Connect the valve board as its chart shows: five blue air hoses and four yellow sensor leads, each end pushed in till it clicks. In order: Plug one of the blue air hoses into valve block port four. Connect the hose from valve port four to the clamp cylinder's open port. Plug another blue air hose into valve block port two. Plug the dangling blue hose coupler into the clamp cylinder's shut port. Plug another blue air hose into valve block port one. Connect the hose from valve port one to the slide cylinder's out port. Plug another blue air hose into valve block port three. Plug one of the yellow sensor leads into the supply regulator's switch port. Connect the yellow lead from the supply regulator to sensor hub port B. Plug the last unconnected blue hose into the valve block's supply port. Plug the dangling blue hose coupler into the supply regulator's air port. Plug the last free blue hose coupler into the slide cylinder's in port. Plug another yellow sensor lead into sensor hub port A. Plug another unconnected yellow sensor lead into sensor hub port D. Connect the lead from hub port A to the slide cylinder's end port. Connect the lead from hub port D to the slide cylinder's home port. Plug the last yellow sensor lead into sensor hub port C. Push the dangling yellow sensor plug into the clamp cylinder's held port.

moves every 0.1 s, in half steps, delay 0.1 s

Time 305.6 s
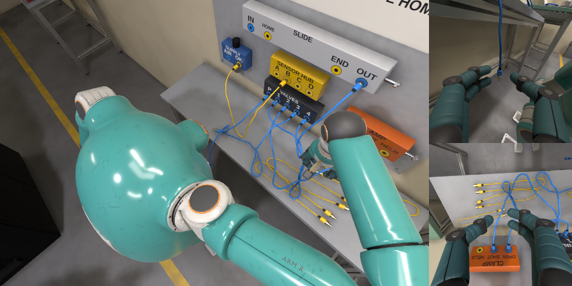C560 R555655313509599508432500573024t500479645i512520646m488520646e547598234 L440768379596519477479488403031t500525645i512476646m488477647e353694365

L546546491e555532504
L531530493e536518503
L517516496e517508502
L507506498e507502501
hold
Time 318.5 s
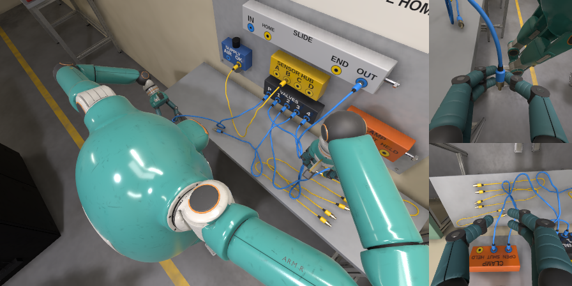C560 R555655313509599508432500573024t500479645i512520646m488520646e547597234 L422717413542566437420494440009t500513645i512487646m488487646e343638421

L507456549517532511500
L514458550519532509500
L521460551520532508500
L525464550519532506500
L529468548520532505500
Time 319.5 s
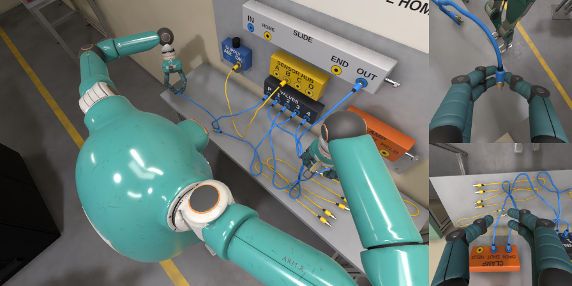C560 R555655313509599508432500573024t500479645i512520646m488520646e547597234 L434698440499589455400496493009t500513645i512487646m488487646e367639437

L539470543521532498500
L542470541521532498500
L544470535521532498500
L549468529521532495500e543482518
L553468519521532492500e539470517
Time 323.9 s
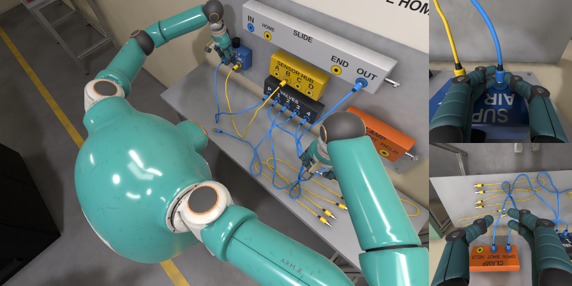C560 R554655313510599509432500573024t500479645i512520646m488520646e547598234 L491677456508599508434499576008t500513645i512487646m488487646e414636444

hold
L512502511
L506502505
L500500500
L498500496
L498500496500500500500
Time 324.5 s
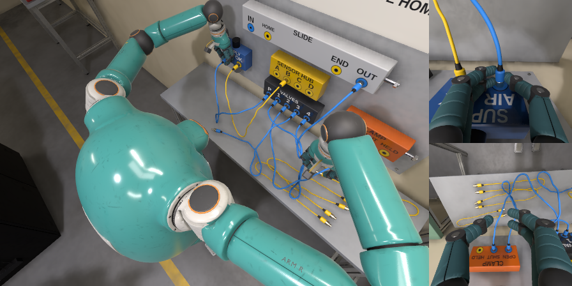C560 R555655313509599508432500573024t500479645i512520646m488520646e547598234 L491677456509599509434499575008t500513645i512487646m488487646e413636445

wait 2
L501500499t500482491i500515494m500515494
L500498497t500499500i500501500m500501500
L488484486t500501500i500499500m500499500
L475468474500498500500t500502500i500497500m500497500
L465456458500486500500t500503499i500496499m500496499e471472506
L464456448497474500500t500506500i500494500m500494500e471458506
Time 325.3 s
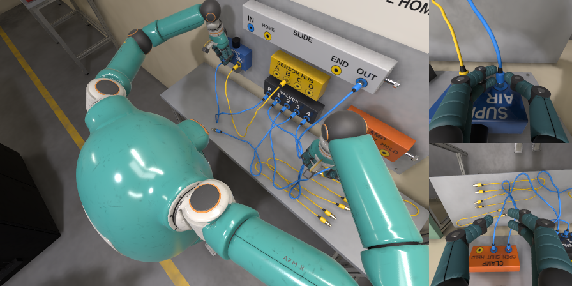C560 R555655313509599508432500573024t500479645i512520646m488520646e547598234 L487672452509599510433499574012t500515645i512485647m488485646e409633445

L471470446497468500500e478460504
L476486449497464500500t500504500e485466502
L481500447496462502500t500502500e493482502
L485506446496462502500i500499500e500494500
L485514446497462500500e500488500
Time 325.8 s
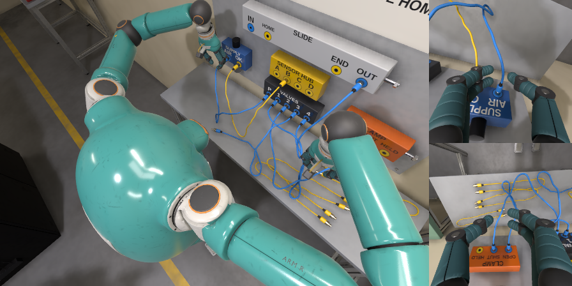C560 R555655313509599508432500573024t500479645i512520646m488520646e547598234 L480667438506599510413500549024t500521645i512480647m488480646e405626446

L486518447497462500500e500486500
L488522448497462500500
L490522448497464500500
L490526448497462500500
L491528451496462499500
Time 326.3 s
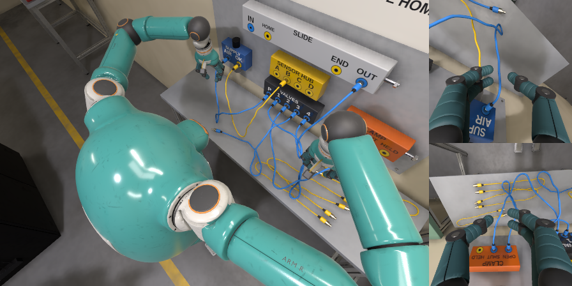C560 R555655313509599508432500573024t500479645i512520646m488520646e547598234 L476672424502599511401500516024t500521645i512480647m488480646e407626446

L492530452496462499500
L491530454499462499500
L491532454499462499500
L492534455497462500500
L494536456497462500500
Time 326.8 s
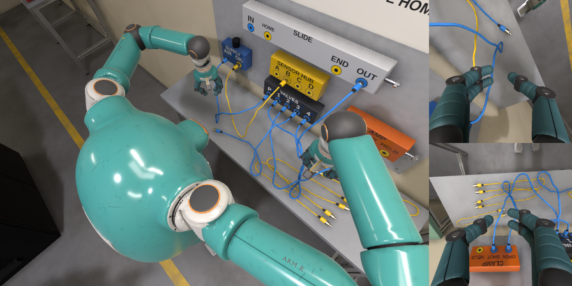C560 R555655313509599508432500573024t500479645i512520646m488520646e547598234 L473680412500600509401501483024t500521645i512480647m488480646e410631445

L492538458499462499500
L492540458499462499500
L494540459497464497500
L494544462497462497500
L496544466499462499500
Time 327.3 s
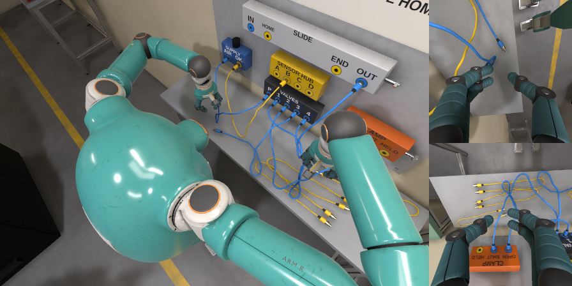C560 R555655313509599508432500573024t500479645i512520646m488520646e547598234 L471691399498600507415502447024t500521645i512480647m488480646e416642443

L497546468499462499500
L499550472500462497500
L503554479500462497500
L506556487499464499500
L511556502499466499500
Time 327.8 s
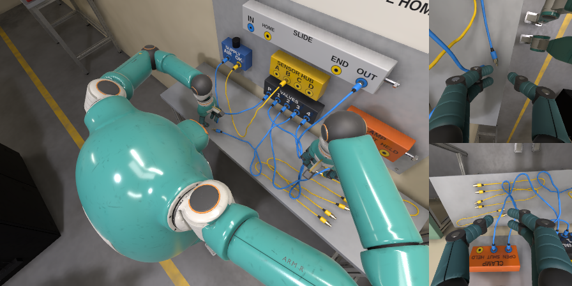C560 R555655313509599508432500573024t500479645i512520646m488520646e547598234 L471705392497600505439502421024t500521645i512480647m488480646e418654439

L516554518500470497500
L518540527501480499500
L517522529
L511508521
L505502510
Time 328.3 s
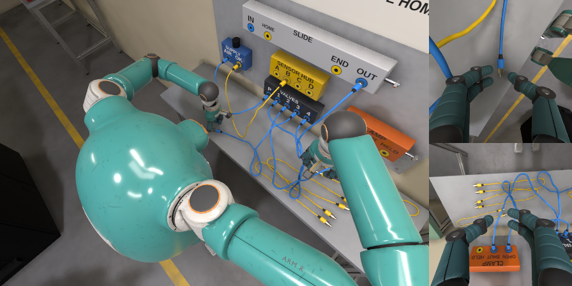C560 R555655313509599508432500573024t500479645i512520646m488520646e547598234 L475716397496600505455503411024t500521645i512480647m488480646e416658437

hold
hold
hold
L501516493500492500500
L501530487500486500500
L499538489500490500500e501518493
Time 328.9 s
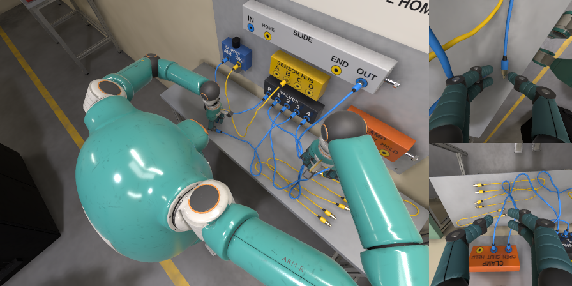C560 R555655313509599508432500573024t500479645i512520646m488520646e547598234 L476718397497600505458503409024t500521645i512480647m488480646e416660436

L500536494500496500500
L501532499
L500526500
L500516500
Lt500501501m500499500
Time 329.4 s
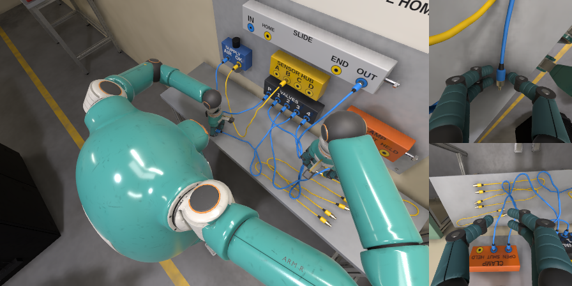C560 R555655313509599508432500573024t500479645i512520646m488520646e547598234 L476725395496600505461503408024t500521644i512479647m488480646e416663435

hold
hold
L500500500500498500500t500502502
L501496501
L501498501
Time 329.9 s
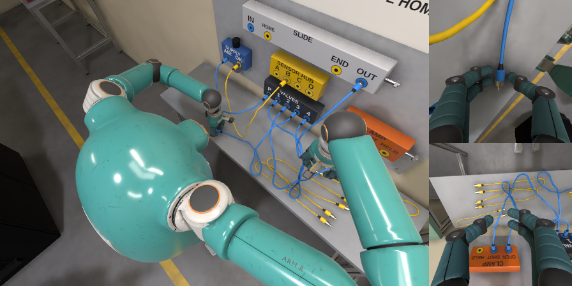C560 R555655313509599508432500573024t500479645i512520646m488520646e547598234 L476725395496600504461503408025t500521646i512479647m488479646e416663435

L500504500t500502501
L500508500t500501500
L500512500t500501500
L500512500t500495500i500504500m500504500
L500512500i500505500m500505500
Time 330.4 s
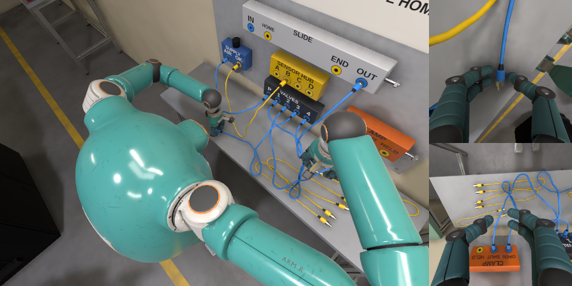C560 R555655313509599508432500573024t500479645i512520646m488520646e547598234 L476725395496600504461502408023t500520645i512480647m488480646e416663435

Li500505500
Lt500496500i500505500m500505500
Lt500495500i500505500m500505500
Li500505500m500505500
Lt500498500i500505500m500505500
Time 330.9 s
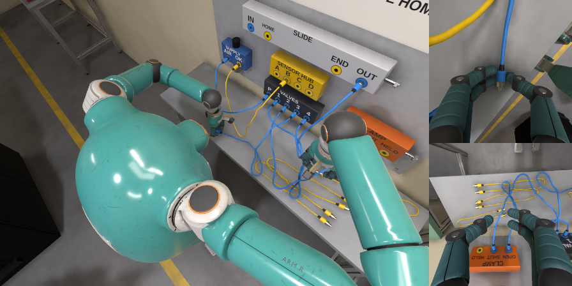C560 R555655313509599508432500573024t500479645i512520646m488520646e547598234 L476725395496600503461502408013t500517645i512486647m488486647e416663435

Lt500497499i500503499m500503499
Lt500489496i500507497m500507497
Lt500482492i500512494m500512494
Lt500480491i500513494m500513494
L499506504t500482492
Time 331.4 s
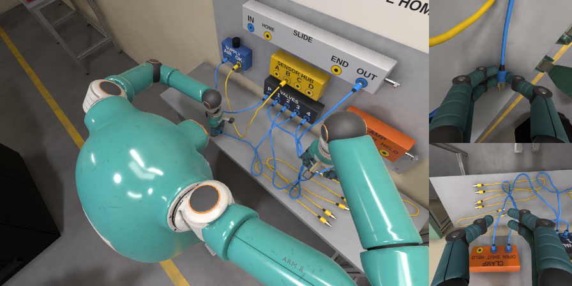C560 R555655313509599508432500573024t500479645i512520646m488520646e547598234 L476725395497600504461502408010t500515644i512489646m488489646e416663435

L499500504
L499492504
L500484503
L500476500
L500470500
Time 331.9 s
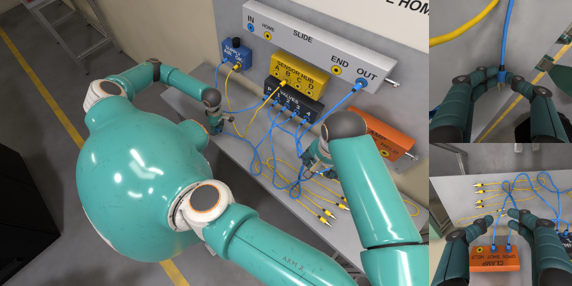C560 R555655313509599508432500573024t500479645i512520646m488520646e547598234 L476722395497600505461503408009t500515644i512489646m488489646e416662436

L500470500
L501476499
L499488499
L500496500
hold
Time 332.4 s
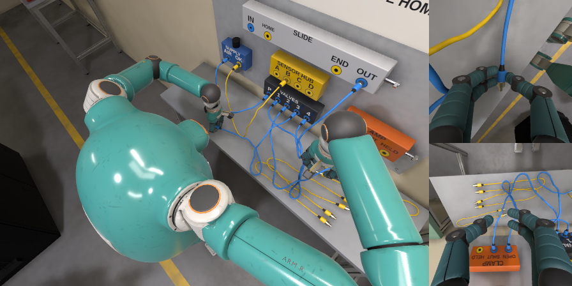C560 R555655313509599508432500573024t500479645i512520646m488520646e547598234 L476717395496600505461503408009t500515644i512489646m488489646e417660436

L500500500
L499496499t500479490i500515493m500515493
L490480496t500477489i500517492m500516492
L483460492m500517492
L474436490e495462517
L471420490e501434525
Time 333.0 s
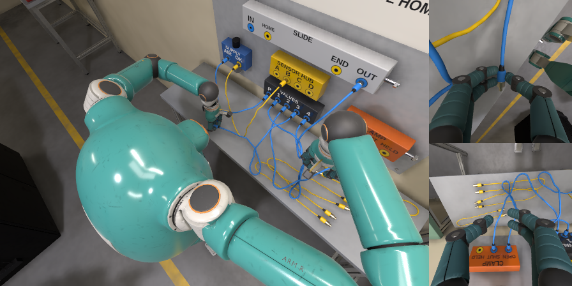C560 R555655313509599508432500573024t500479645i512520646m488520646e547598234 L473711394497600505461503408009t500515644i512489646m488489646e416655438

L476412494500504500500e501426525
L482410499499508501500e502422521
L487416505499518501500e502418518
L493424507499530501500e501428514
L498434509499536501500
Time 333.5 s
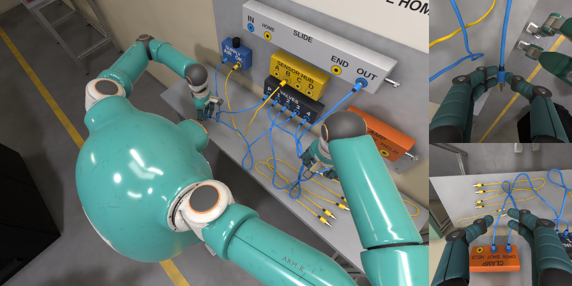C560 R555655313509599508432500573024t500479645i512520646m488520646e547598234 L468689394497600505455503411009t500515644i512489646m488489646e417638443

L502440510500538503500
L503442511500538503500e497454503
L503444511499538501500e492440503
L502442510500536500500e490442502
L501446511501536501500
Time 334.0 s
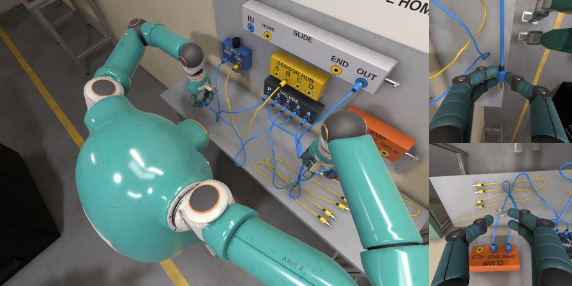C560 R555655313509599508432500573024t500479645i512520646m488520646e547598234 L468671397498600505425502434009t500515644i512489646m488489646e415621445

L502442513501538501500e493460499
L503444511499538501500e489448498
L508442512499538501500e491452498
L509444514500536500500t500482492i500513494m500513494e496466496
L512446516501536501500t500484493i500512495m500511495e497462494
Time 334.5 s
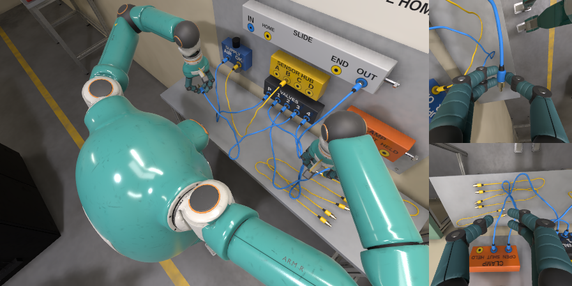C560 R555655313509599508432500573024t500479645i512520646m488520646e547598234 L470656400499600506406501465009t500515644i512489646m488489646e413610444

L516448518501538501500e497456492
L521450519500538503500e500454492
L525452520500536500500e505464491
L531456523500536500500e511474491
L534456522500538500500e511468488
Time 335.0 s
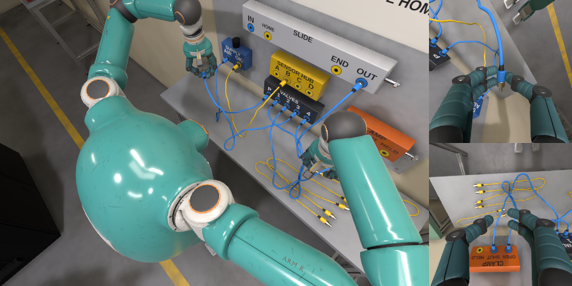C560 R555655313509599508432500573024t500479645i512520646m488520646e547598234 L475642405501600506400501498009t500515644i512488646m488488646e414599442

L538462524501538501500e518474489
L541468524501538501500e522480490
L542468525501538499500e522476488
L544470526501538499500e524480489
L545474525503538500500e525478488
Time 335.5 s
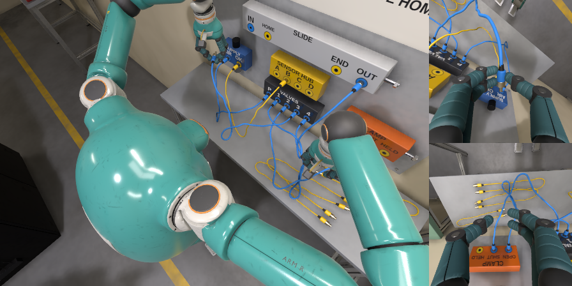C560 R555655313509599508432500573024t500479645i512520646m488520646e547598234 L486632412502600505406501533009t500515644i512488646m488488646e420593439

L544474526501538501500e526480486
L544472526501538499500t500483493i500514494m500513495e528488487
L545476528501538499500t500484493i500513494m500512495e532488486
L551480533501536501500e536482481
L554482536501532501500e540488480
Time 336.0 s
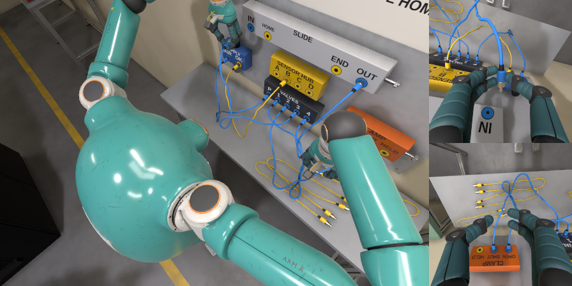C560 R555655313509599508432500573024t500479645i512520646m488520646e547598234 L499625419504600505423500564009t500515645i512488646m488488646e428588434

L545496533501522499500e533500487
L531506525501510499500t500482492i500515494m500513495
L516510518t500483492i500514494
Lt500484493i500513494m500511495
Lm500512495
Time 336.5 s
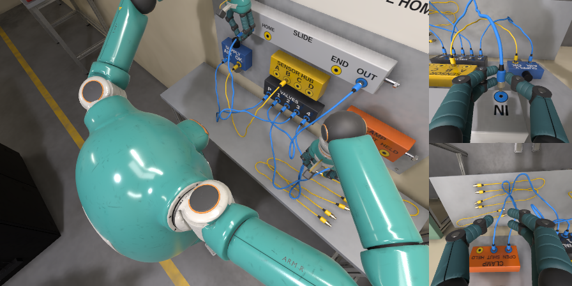C560 R555655313509599508432500573024t500479645i512520646m488520646e547597234 L508625426504600505432500574009t500515645i512488646m488488646e434589432

L500500500
hold
L500500500500502500500
hold
hold
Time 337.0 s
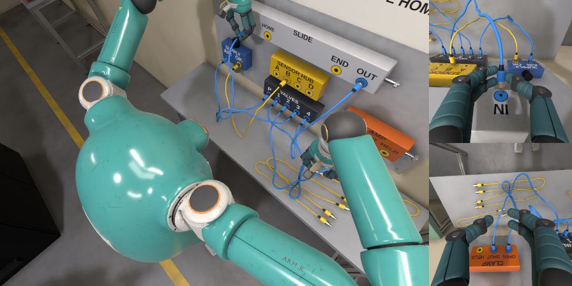C560 R555655313509599508432500573024t500479645i512520646m488520646e547597234 L508625426505600505433500574009t500515645i512488646m488488646e434589432

hold
hold
hold
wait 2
L506498508497500503500
L511498515496502504500
